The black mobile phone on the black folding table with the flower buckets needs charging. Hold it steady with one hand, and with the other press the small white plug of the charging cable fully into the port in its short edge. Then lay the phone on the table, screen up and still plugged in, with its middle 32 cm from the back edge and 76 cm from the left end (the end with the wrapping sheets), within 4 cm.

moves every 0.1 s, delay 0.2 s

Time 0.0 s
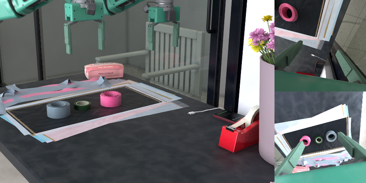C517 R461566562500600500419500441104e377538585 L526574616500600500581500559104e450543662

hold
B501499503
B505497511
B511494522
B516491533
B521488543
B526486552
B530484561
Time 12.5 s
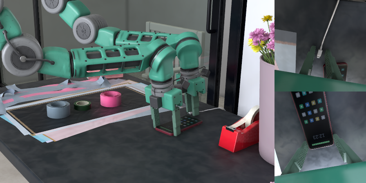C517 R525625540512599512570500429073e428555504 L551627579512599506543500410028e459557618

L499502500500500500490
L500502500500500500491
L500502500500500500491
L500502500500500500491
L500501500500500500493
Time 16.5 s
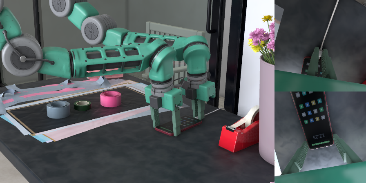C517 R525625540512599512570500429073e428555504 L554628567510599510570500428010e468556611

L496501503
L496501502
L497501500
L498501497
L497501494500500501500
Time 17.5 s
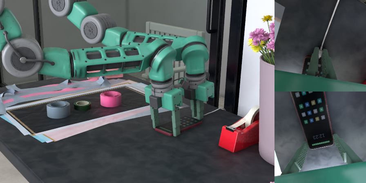C517 R525625539511599511570500428074e428556504 L554628567511599511570500428010e467555611

hold
L492501493
hold
hold
L496501497
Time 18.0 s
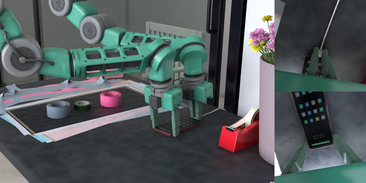C517 R525625539511599511570500429073e427556504 L552628566512599511570500428010e467556611

L500501500
L502501503
L504501504
L504501504
L503500503
hold
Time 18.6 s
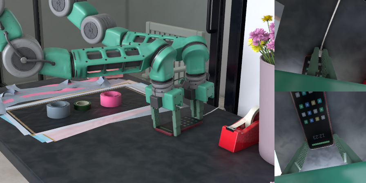C517 R526625540512599512570500428074e428556504 L553628567510599510570500428010e467555611

L502500502
hold
hold
hold
hold
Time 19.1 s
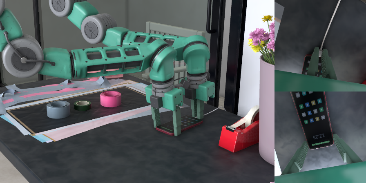C517 R526625540512598512570500429073e428556504 L554628567509599509570500428010e468555611

hold
hold
hold
L501501501500500499514
hold
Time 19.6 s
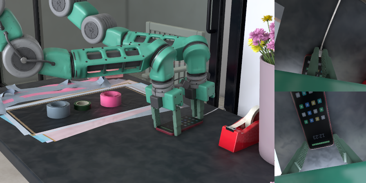C517 R526625540512598512570500429073e428556504 L554628567509599509570500428010e468555611

hold
hold
hold
L499501501
L499500502
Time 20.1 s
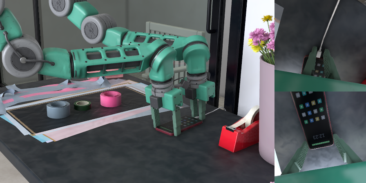C517 R526625540512598512570500429073e428556504 L554627567510599509570499428024e468555611

L499493502
R500499500 L499483501
R500495500 L500469500
R497490497 L501460500
R488488490 L500451501
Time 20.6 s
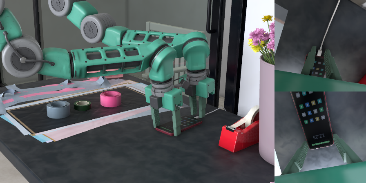C517 R526625540512599512570500429073e428556504 L554623568510599509570500428024e467555611

R477491481e472499494 L499448501
R468495474e463502494 L498453501e502483499
R466500472 L498465501e502485499
R474505478 L499480501e502490499
R484511487
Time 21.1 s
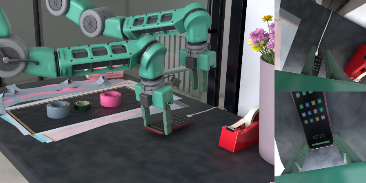C517 R516621532512598512570500429073e419556502 L554601568510599509570499428024e467550612

R494510494
R499507498
hold
hold
L500500500
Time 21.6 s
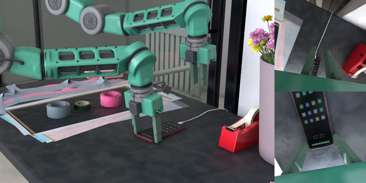C517 R510625527512598512570500429073e410554502 L553598568510599509570500428024e467547611

R500500500500500500511
hold
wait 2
R500501500
hold
hold
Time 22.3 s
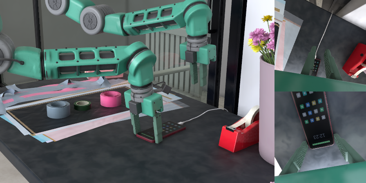C517 R510625528512598512570500429082e410554502 L553598568510599509570500428024e467547611

R501497500
R500489500e499504500 Le500499500
R501476500e499506500 Le500498500
R500464499
R501453500
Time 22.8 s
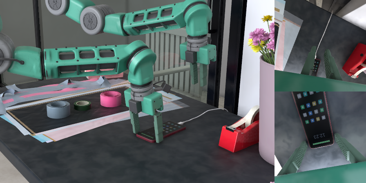C517 R510623527512598512570500429085e410554502 L553598568510599509570500428024e467547611

R500449500
R500452500
R500459500
R500473500
hold
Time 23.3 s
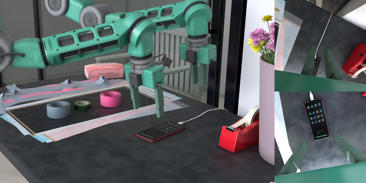C517 R511602527513598512570500429085e410552502 L553598568510599509570500428024e467547611

hold
hold
R500500500
hold
hold
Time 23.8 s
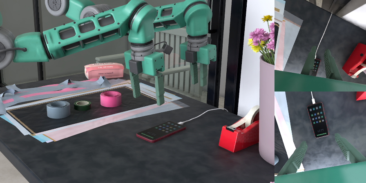C517 R510595527512598512570500429085e411551502 L553598568510599509570500428024e467547611

hold
hold
hold
hold
hold
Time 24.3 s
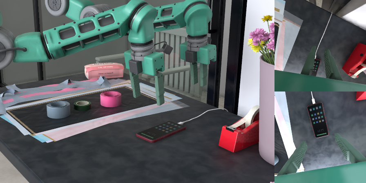C517 R510595527512599512570500429085e411551502 L553598568510599509570500428024e467547611

hold
hold
hold
hold
hold
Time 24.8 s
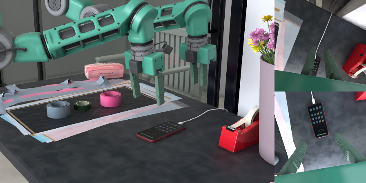C517 R510595527512599512570500429085e411551502 L553598568510599509570500428024e467547611

done
